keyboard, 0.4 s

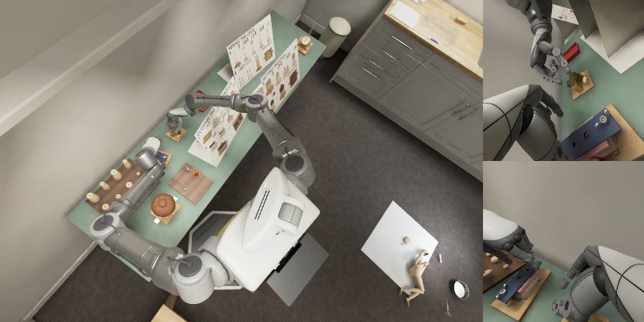R -143 1284 634, -15 80 -58, -97 0 25, 10, tips 15 32 134, 17 69 135, 7 47 80, -11 44 71. L -227 1293 516, -24 96 12, -25 5 -97, 50, tips 11 -6 134, 16 -96 136, 7 -47 80, -11 -43 72. Base. Camera 2151, 18 92 35, 98 -19 0

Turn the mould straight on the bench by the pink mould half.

R> w2 e1 L> d4 f15 s6 e1 j3
